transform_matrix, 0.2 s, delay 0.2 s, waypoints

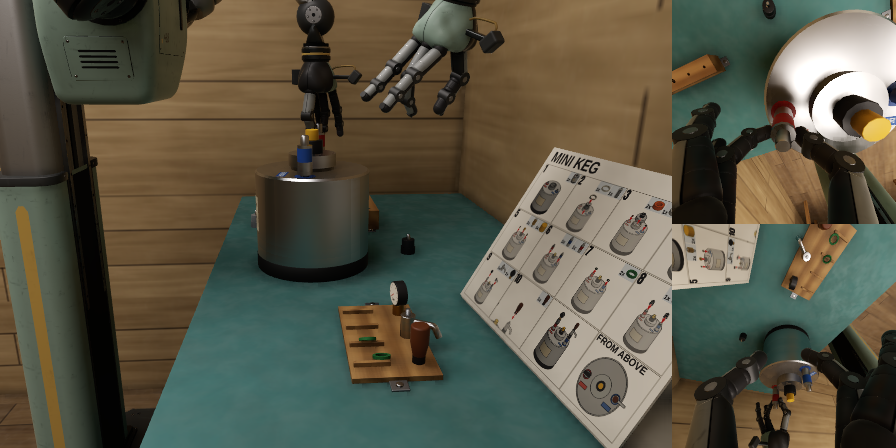R 548 -232 341, -17 27 -95, -85 -53 0, 39, tips 0 -29 145, 23 102 129, 0 27 147, -23 100 131. L 397 116 261, 1 0 -100, -43 -90 0, 20, tips 0 19 144, 23 -78 145, 0 -19 145, -23 -77 145. Base. Camera 355 -1030 388, 7 96 -28, 100 -7 0
right matrix: 0.499 -0.850 -0.167 0.548 -0.807 -0.527 0.266 -0.232 -0.314 0.002 -0.949 0.341; gripper: 0.039; thumb: 0.000 -0.029 0.145; index: 0.023 0.102 0.129; middle: 0.000 0.027 0.147; ring: -0.023 0.100 0.131
left matrix: 0.902 -0.431 0.006 0.397 -0.431 -0.902 -0.003 0.116 0.007 0.000 -1.000 0.261; gripper: 0.020; thumb: 0.000 0.019 0.144; index: 0.023 -0.078 0.145; middle: 0.000 -0.019 0.145; ring: -0.023 -0.077 0.145
base: 0.000 0.000 0.000

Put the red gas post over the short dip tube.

right matrix: 0.499 -0.850 -0.168 0.549 -0.808 -0.527 0.265 -0.233 -0.314 0.003 -0.949 0.341; index: 0.023 0.101 0.131; ring: -0.023 0.103 0.128
left matrix: 0.298 -0.955 0.001 0.398 -0.955 -0.298 -0.003 0.116 0.003 0.000 -1.000 0.259; gripper: 0.005; thumb: 0.000 -0.001 0.135; middle: 0.000 0.013 0.129; ring: -0.023 -0.078 0.145
base: 0.001 0.001 -0.001
